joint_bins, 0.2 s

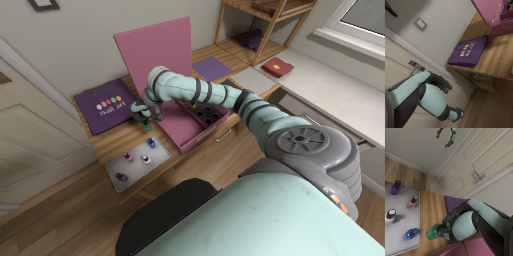R joints 53 42 -41 120 83 -93 49, 441 -53 180, 0 0 -100, 64 77 0, 10, tips 13 26 104, 17 49 106, 4 48 105. L joints 14 92 -3 121 99 -68 42, 439 362 243, 0 0 -100, -97 26 0, 46, tips 13 -9 105, 17 -69 106, 4 -68 106. Torso joints 257. Base. Head -32 52. Camera 112 -38 590, 43 -32 -84, -52 -85 6

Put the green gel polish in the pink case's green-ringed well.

115 146 144 127 138 137 106 0 127 124 129 128 131 129 128 129 128 128 128 128 128 128 128 128 145 128 128 128 128 128 128 128 128 128 128 128 128 128 128 128
